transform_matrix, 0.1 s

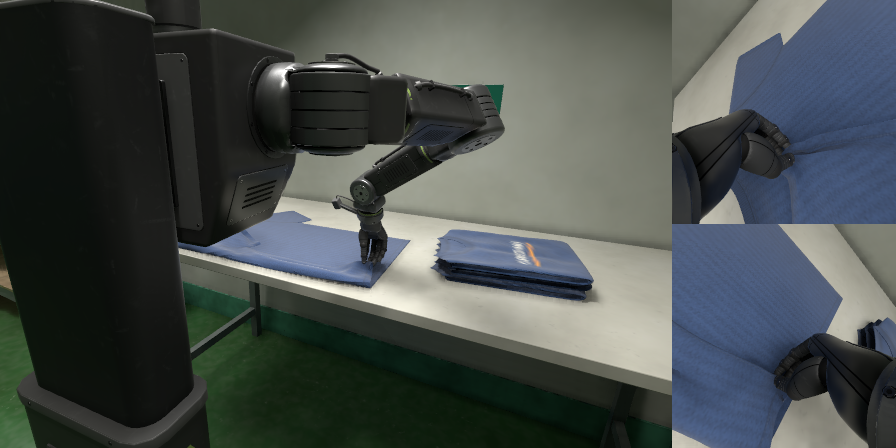R 497 -125 36, -36 1 -93, 93 -3 -36, 0, tips 13 38 102, 18 49 105, 3 47 104, -11 44 102, -24 46 92. L 595 359 41, -31 1 -95, -95 4 31, 0, tips 13 -36 102, 18 -49 105, 3 -48 104, -10 -44 102, -24 -46 92. Base. Camera -351 -393 408, 88 36 -30, 39 -92 1
right matrix: 0.035 0.933 -0.359 0.497 0.999 -0.034 0.010 -0.125 -0.003 -0.359 -0.933 0.036; gripper: 0.000; thumb: 0.013 0.038 0.102; index: 0.018 0.049 0.105; middle: 0.003 0.047 0.104; ring: -0.011 0.044 0.102; little: -0.024 0.046 0.092
left matrix: -0.036 -0.950 -0.310 0.595 -0.999 0.035 0.010 0.359 0.002 0.310 -0.951 0.041; gripper: 0.000; thumb: 0.013 -0.036 0.102; index: 0.018 -0.049 0.105; middle: 0.003 -0.048 0.104; ring: -0.010 -0.044 0.102; little: -0.024 -0.046 0.092
base: 0.000 0.000 0.000

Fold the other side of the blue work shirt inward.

right matrix: 0.035 0.931 -0.362 0.502 0.999 -0.031 0.017 -0.125 0.005 -0.363 -0.932 0.033; thumb: 0.014 0.045 0.099; index: 0.017 0.043 0.103; middle: 0.004 0.046 0.104; ring: -0.011 0.045 0.102
left matrix: -0.036 -0.958 -0.285 0.607 -0.999 0.034 0.013 0.359 -0.003 0.285 -0.959 0.038; thumb: 0.014 -0.042 0.100; index: 0.017 -0.043 0.103; middle: 0.003 -0.047 0.104; ring: -0.010 -0.045 0.102
